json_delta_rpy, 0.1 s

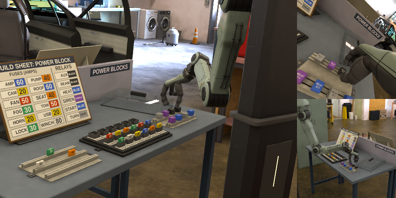R 597 -174 68, -1 0 -100, 95 31 0, 42, tips 19 25 149, 31 87 150, 8 87 150, -13 49 80. Base. Camera -966 1119 613, 78 -57 -25, -57 -81 8

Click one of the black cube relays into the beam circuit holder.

{"arm": {"position": {"x": 0.1, "y": -0.3, "z": -0.9}, "grip": 0.36}}
